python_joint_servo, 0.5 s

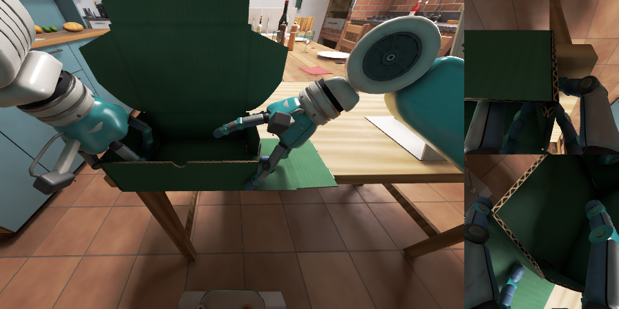R joints 24 21 -34 113 52 -78 52, 390 -33 808, 13 64 -75, 99 -4 14, 126, tips 0 -77 121, 72 0 124, 0 91 112, -43 0 120. L joints 38 48 -54 130 38 -93 30, 382 190 808, 37 -5 -93, -65 70 -30, 32, tips 0 25 122, 23 0 122, 0 -21 122, -24 0 122. Torso joints 415. Base. Head 0 43. Camera 159 0 1012, 73 0 -68, 0 -100 0
right.servo_j([0.424, 0.372, -0.585, 1.965, 0.902, -1.364, 0.906])
right.gripper.move(0.126)
right.move_thumb(0.000, -0.077, 0.121)
right.move_index(0.072, 0.000, 0.124)
right.move_middle(0.000, 0.091, 0.112)
right.move_ring(-0.043, 0.000, 0.120)
left.servo_j([0.659, 0.831, -0.944, 2.277, 0.655, -1.616, 0.530])
left.gripper.move(0.032)
left.move_thumb(0.000, 0.025, 0.122)
left.move_index(0.023, 0.000, 0.122)
left.move_middle(0.000, -0.021, 0.122)
left.move_ring(-0.024, 0.000, 0.122)
torso.move(0.415)
base.move(0.000, 0.000, 0.000)
head.move(0.001, 0.750)

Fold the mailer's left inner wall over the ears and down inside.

right.servo_j([0.422, 0.366, -0.590, 1.956, 0.897, -1.357, 0.904])
right.move_thumb(0.000, -0.073, 0.123)
right.move_middle(0.001, 0.085, 0.116)
right.move_ring(-0.050, 0.000, 0.120)
left.servo_j([0.631, 0.834, -0.985, 2.311, 0.529, -1.605, 0.555])
left.gripper.move(0.037)
left.move_thumb(0.000, 0.027, 0.122)
left.move_index(0.026, 0.000, 0.122)
left.move_middle(0.000, -0.024, 0.122)
left.move_ring(-0.026, 0.000, 0.122)
head.move(0.000, 0.749)
